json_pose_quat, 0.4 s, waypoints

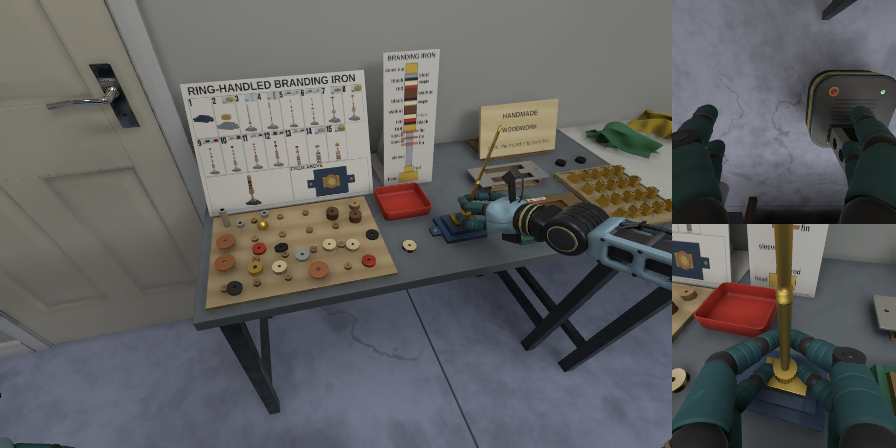R 567 -406 849, 85 22 -49, 25 -97 0, 0, tips 19 -7 131, 19 8 131, -19 19 133, -19 -17 133. L 251 369 788, 0 0 -100, 0 -100 0, 112, tips 19 66 131, 19 -66 131, -19 -66 131, -19 66 131. Base. Head -12 45. Camera 131 -17 1302, 69 -15 -71, -21 -98 0
{"right": {"position": [0.567, -0.406, 0.849], "rotation": [0.066, -0.855, -0.110, -0.503], "gripper": 0.000, "thumb": [0.019, -0.007, 0.131], "index": [0.019, 0.008, 0.131], "middle": [-0.019, 0.019, 0.133], "ring": [-0.019, -0.017, 0.133]}, "left": {"position": [0.251, 0.369, 0.788], "rotation": [0.001, 1.000, 0.000, -0.001], "gripper": 0.112, "thumb": [0.019, 0.066, 0.131], "index": [0.019, -0.066, 0.131], "middle": [-0.019, -0.066, 0.131], "ring": [-0.019, 0.066, 0.131]}, "base": [0.000, 0.000, 0.000], "head": [-0.208, 0.784]}

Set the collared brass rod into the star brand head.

{"right": {"position": [0.569, -0.408, 0.849], "rotation": [0.015, -0.874, -0.033, -0.485], "gripper": 0.001, "index": [0.019, 0.007, 0.130], "middle": [-0.019, 0.009, 0.130], "ring": [-0.019, -0.008, 0.131]}, "left": {"position": [0.251, 0.369, 0.789], "rotation": [0.001, 1.000, 0.000, 0.000]}}
